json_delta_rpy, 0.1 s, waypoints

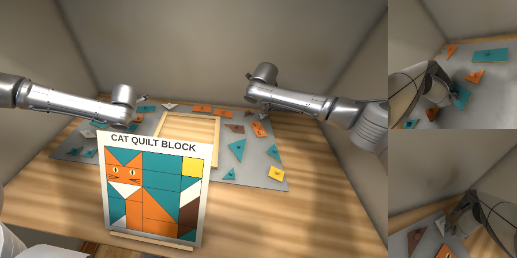R 781 -239 61, 0 0 -100, 50 -87 0, 10, tips 15 32 134, 17 69 135, 7 47 80, -11 43 71. L 604 395 37, 0 0 -100, -50 -87 0, 0, tips 17 -39 134, 17 -63 135, 7 -47 76, -11 -44 68. Base. Camera 137 14 542, 69 11 -71, 16 -99 0

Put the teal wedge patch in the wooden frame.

{"right": {"position": {"x": -0.1, "y": -0.1, "z": 0.2}, "rotation": {"roll": 0.2, "pitch": 0.3, "yaw": 0.2}, "thumb": {"thumb_x": -0.3, "thumb_y": 0.2, "thumb_z": 0.0}, "index": {"index_x": -0.2, "index_y": 0.6, "index_z": 0.1}, "middle": {"middle_x": -0.1, "middle_y": 0.0, "middle_z": 0.1}, "ring": {"ring_x": 0.0, "ring_y": 0.0, "ring_z": 0.1}}, "left": {"position": {"x": 2.1, "y": -17.0, "z": 32.0}, "rotation": {"roll": -0.1, "pitch": 0.2, "yaw": -0.1}, "thumb": {"thumb_x": 0.9, "thumb_y": -7.5, "thumb_z": -2.1}, "index": {"index_x": 1.0, "index_y": 7.1, "index_z": -2.0}, "middle": {"middle_x": 0.0, "middle_y": -0.1, "middle_z": -4.1}, "ring": {"ring_x": 0.0, "ring_y": -0.5, "ring_z": -4.0}}, "base": {"forward": 0.6, "left": 0.6, "turn_left": -0.1}}
